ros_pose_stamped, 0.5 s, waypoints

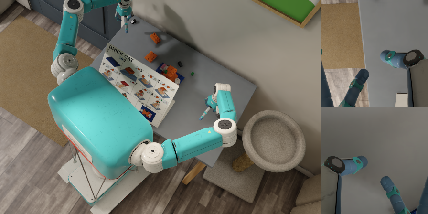R 546 -253 88, 0 -1 -100, -5 100 -1, 29, tips 0 -21 123, 96 0 109, 0 21 123, -96 0 108. L 555 450 123, 0 0 -100, 84 -54 1, 26, tips 0 20 123, 94 0 110, 0 -20 123, -92 0 112. Base. Camera -276 -433 1732, 35 20 -92, 71 -70 11
right_pose: {position: {x: 0.5460, y: -0.2531, z: 0.0876}, orientation: {x: -0.025, y: 1.000, z: -0.003, w: 0.001}}
right_gripper: {position: 0.0294}
right_thumb: {thumb_x: 0.0000, thumb_y: -0.0215, thumb_z: 0.1234}
right_index: {index_x: 0.0961, index_y: 0.0000, index_z: 0.1087}
right_middle: {middle_x: 0.0000, middle_y: 0.0214, middle_z: 0.1233}
right_ring: {ring_x: -0.0963, ring_y: 0.0000, ring_z: 0.1082}
left_pose: {position: {x: 0.5549, y: 0.4504, z: 0.1235}, orientation: {x: 0.878, y: 0.478, z: 0.002, w: 0.002}}
left_gripper: {position: 0.0263}
left_thumb: {thumb_x: 0.0000, thumb_y: 0.0197, thumb_z: 0.1228}
left_index: {index_x: 0.0944, index_y: 0.0000, index_z: 0.1102}
left_middle: {middle_x: 0.0000, middle_y: -0.0201, middle_z: 0.1231}
left_ring: {ring_x: -0.0921, ring_y: 0.0000, ring_z: 0.1122}
base: {forward: 0.0000, left: 0.0000, turn_left: 0.000}

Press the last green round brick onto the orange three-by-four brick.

right_pose: {position: {x: 0.5457, y: -0.2546, z: 0.0872}, orientation: {x: -0.025, y: 1.000, z: -0.003, w: 0.001}}
right_gripper: {position: 0.0299}
right_thumb: {thumb_x: 0.0000, thumb_y: -0.0212, thumb_z: 0.1234}
right_middle: {middle_x: 0.0000, middle_y: 0.0217, middle_z: 0.1233}
right_ring: {ring_x: -0.0960, ring_y: 0.0000, ring_z: 0.1085}
left_pose: {position: {x: 0.5565, y: 0.4483, z: 0.1232}, orientation: {x: 0.878, y: 0.478, z: 0.001, w: 0.002}}
left_gripper: {position: 0.0261}
left_thumb: {thumb_x: 0.0000, thumb_y: 0.0196, thumb_z: 0.1222}
left_index: {index_x: 0.0966, index_y: 0.0000, index_z: 0.1081}
left_middle: {middle_x: 0.0000, middle_y: -0.0200, middle_z: 0.1223}
left_ring: {ring_x: -0.0956, ring_y: 0.0000, ring_z: 0.1088}
base: {forward: -0.0231, left: 0.0141, turn_left: -0.225}
